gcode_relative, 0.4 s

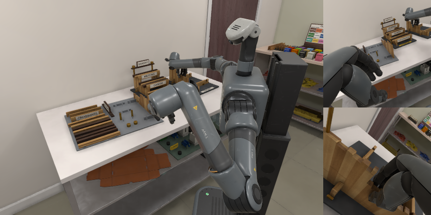R 463 -748 93, 5 -8 -100, -52 -85 4, 7, tips 17 34 123, 24 58 125, 6 56 125, -13 55 121. L 325 294 319, -18 -42 -89, -72 67 -17, 29, tips 17 -24 123, 26 -70 125, 6 -70 124, -15 -70 121. Base. Camera 165 945 728, 24 -84 -48, -97 -25 -3

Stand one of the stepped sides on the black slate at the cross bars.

T1 G91 G1 X0.0 Y0.0 Z0.0 A0.0 B0.0 C0.0 S14.1
T1 M100 (thumb) -0.3 -9.3 1.8
T1 M100 (index) 0.7 7.7 1.2
T1 M100 (middle) 0.0 6.8 0.6
T1 M100 (ring) -0.6 6.9 0.6
T2 G91 G1 X0.0 Y0.0 Z0.0 A0.0 B0.0 C0.0 S29.1
